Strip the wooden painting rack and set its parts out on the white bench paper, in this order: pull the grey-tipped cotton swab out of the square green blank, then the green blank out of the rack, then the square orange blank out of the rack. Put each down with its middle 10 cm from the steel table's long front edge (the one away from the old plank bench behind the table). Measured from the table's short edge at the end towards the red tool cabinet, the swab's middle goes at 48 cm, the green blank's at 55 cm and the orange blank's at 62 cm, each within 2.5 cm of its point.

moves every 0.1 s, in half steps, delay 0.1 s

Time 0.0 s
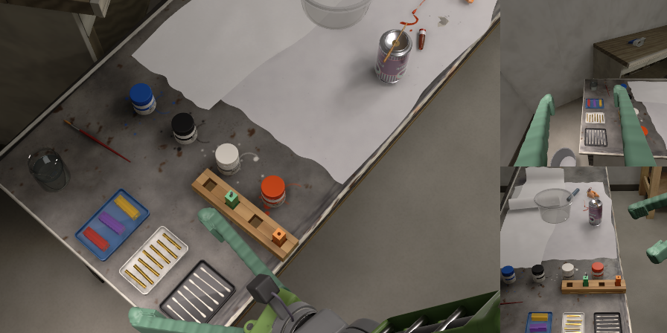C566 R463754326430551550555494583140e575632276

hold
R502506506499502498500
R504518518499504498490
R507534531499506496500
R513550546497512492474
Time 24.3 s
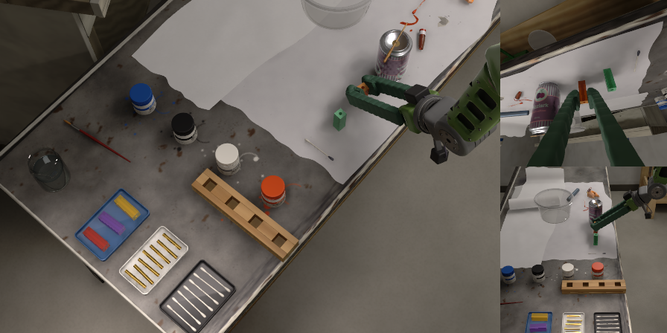C566 R542845445457567561418500442017e584697368

R497518499
R500520500
R500514500500498500519
R500508500
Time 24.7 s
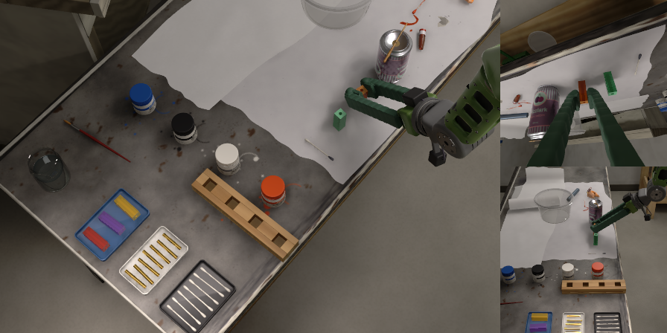C566 R541848445457567561418500443017e583700369

hold
hold
hold
hold
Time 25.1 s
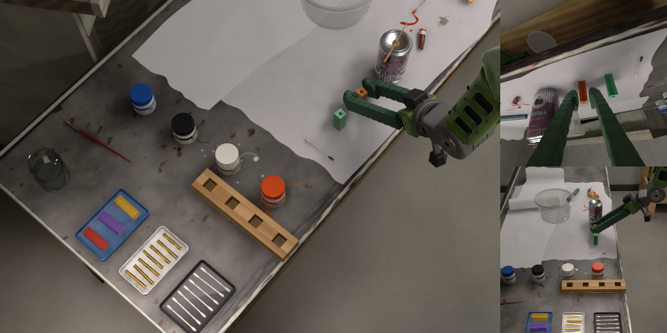C566 R541849445456567560419500442030e584701369

hold
hold
R505490492
R513476483
R521460471
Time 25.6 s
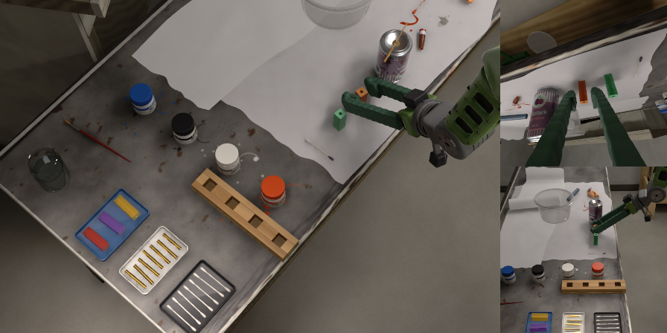C566 R541849445456567560419500442036e584700369

R527448462500500500505
R531434457
R534424453500500500525
R531426457
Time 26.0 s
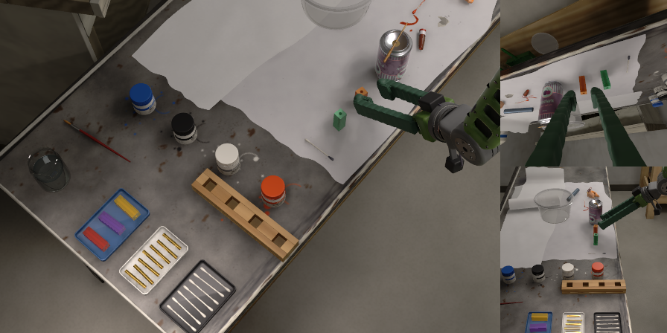C566 R547837437457566561418500442036e588688365

R523436464498500501528
R516454475
R512470485
R506486493
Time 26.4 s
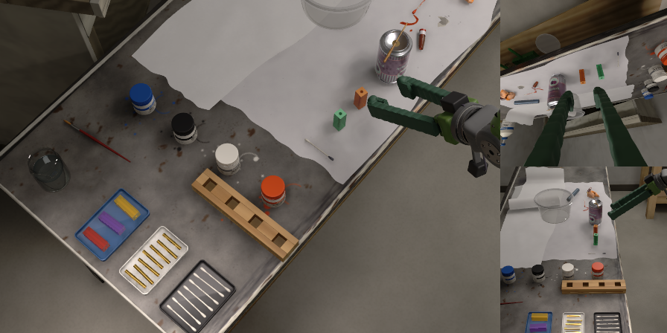C566 R553824429457567561418500443049e592674357

hold
hold
hold
hold
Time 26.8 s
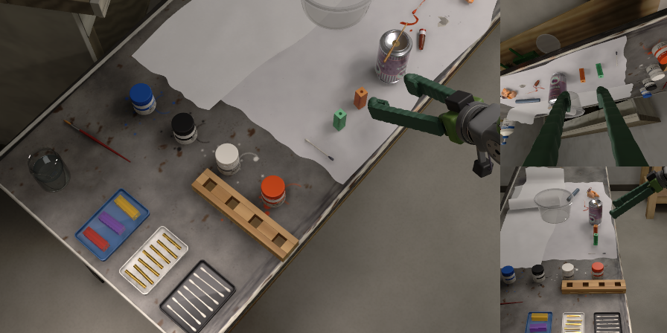C566 R554821428457567561418500442064e593672356

hold
hold
hold
hold
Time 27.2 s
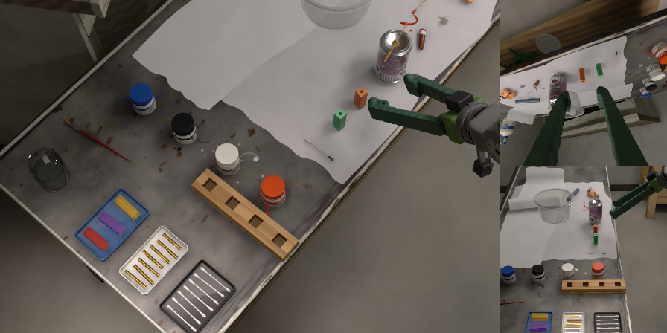C566 R554821428457567561418499442064e593672356

hold
hold
hold
hold
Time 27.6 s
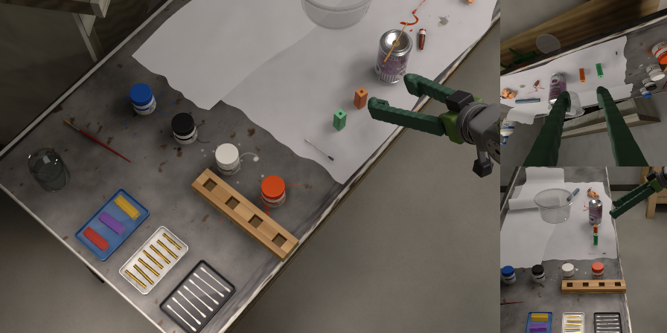C566 R554821428457567561418499442064e593672356

done
